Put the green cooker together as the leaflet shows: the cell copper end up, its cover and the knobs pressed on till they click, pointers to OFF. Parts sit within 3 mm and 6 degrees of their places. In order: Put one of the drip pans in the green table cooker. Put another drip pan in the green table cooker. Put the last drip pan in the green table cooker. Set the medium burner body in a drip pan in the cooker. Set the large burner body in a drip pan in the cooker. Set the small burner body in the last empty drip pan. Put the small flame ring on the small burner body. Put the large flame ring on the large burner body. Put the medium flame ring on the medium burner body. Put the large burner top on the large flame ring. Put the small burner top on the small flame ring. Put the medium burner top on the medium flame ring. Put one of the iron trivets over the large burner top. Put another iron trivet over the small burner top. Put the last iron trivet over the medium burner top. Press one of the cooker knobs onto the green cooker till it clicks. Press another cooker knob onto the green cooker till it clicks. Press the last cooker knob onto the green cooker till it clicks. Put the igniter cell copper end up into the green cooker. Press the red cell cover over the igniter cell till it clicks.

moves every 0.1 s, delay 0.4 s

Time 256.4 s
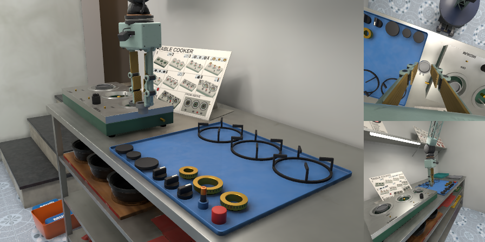C518 R468573532501600499429502570046e399394510

R478492552
R478493552
R478494551502500501500
R478495551
R478496552
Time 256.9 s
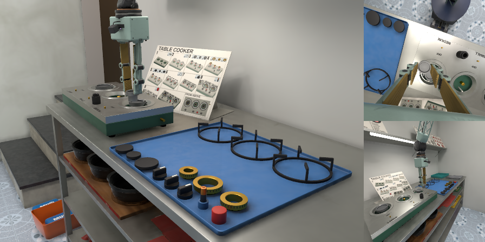C518 R454568562501600499429502571046e388392528

R477498552
R478500550
R481505545
R484510536
R491513522
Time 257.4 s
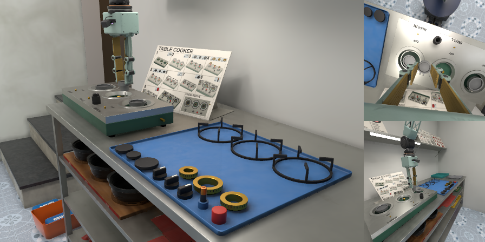C518 R444566586501600499430501571046e381393539

R496514509
R500510501
hold
hold
R500499499500501500500
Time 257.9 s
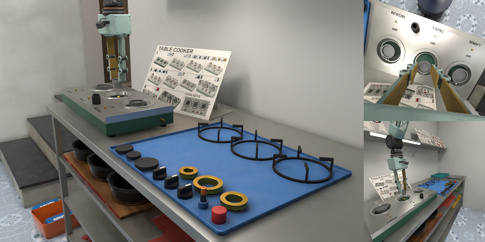C518 R434569606501600499429501571046e377397552

hold
hold
R501508500
R501516500500499500500
R501517500
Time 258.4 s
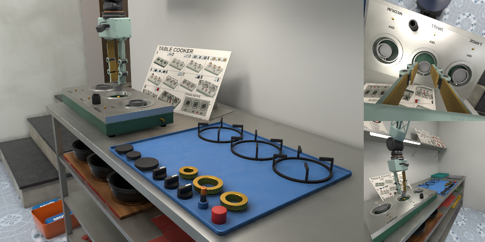C518 R434571607500600500430500571046e378398552

R500512499
R500510499
R500512500
R500512501
R500511500
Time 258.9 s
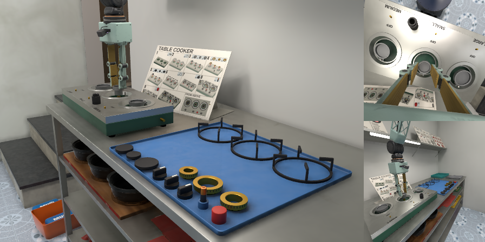C518 R435576607500600500429500571046e380401554

R500506500
R500502500
hold
hold
R500501500500500500514
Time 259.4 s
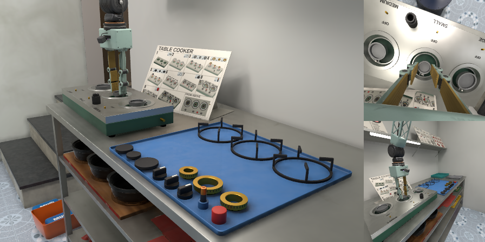C518 R434582606500600500429500571046e382404556

hold
hold
hold
hold
hold
R501490498
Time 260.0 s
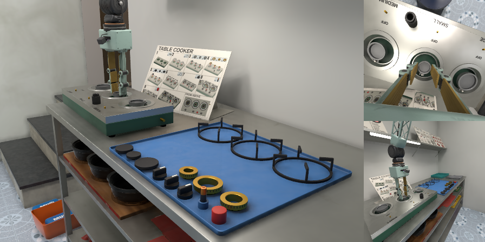C518 R434583606500600500429500571060e382404556

R503480494
R509475480500499500500
R516479466500498500500
R521486454500497501500
R523492450500496501500
R525498449499495501500
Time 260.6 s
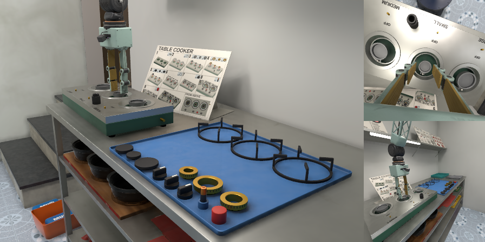C518 R435579605500600500429500571060e381402554

R525501449499495500500
R525502448499494500500
R524503448499494499500
R524505449498493499500
R524506449498493499500
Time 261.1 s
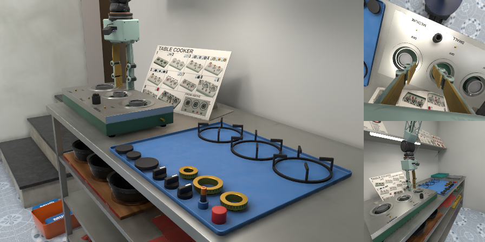C518 R446572583500600502425499566060e386396538

R524506448498493500500
R524506448498493500500
R524507449498492499500
R524507449498492499500
R524507449498493499500
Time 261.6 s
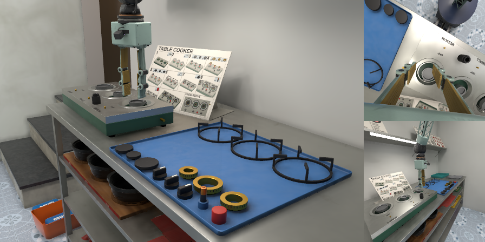C518 R459574556499600502418498557060e395395523

R524506449499493499500
R525506449499493499500
R525506448498493499500
R524507449498493499500
R524507449498493499500
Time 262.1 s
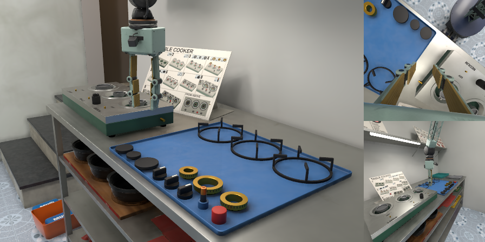C518 R471577529499600502411498545060e404398507

R524507449498493499500
R525508450498494499500
R524509449499494499500
R525509449499494499500
R524510450498495498500
